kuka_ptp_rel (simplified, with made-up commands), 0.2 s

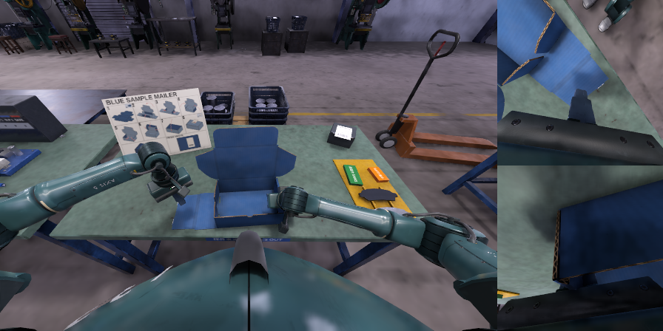R joints 42 36 -77 108 -161 74 -108, 459 -115 31, 53 3 -85, -5 100 0, 9. L joints 52 52 -67 109 -114 88 -90, 415 231 95, 2 -2 -100, -60 80 -3, 0. Torso joints 476. Base. Head 0 46. Camera 107 0 586, 70 0 -72, 0 -100 0

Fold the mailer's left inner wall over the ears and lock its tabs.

R: GRIP(7.8)
L: PTP_REL {A1 -1.45, A2 4.04, A3 -1.30, A4 -2.37, A5 0.82, A6 -5.60, A7 -19.36}
L: GRIP(4.0)
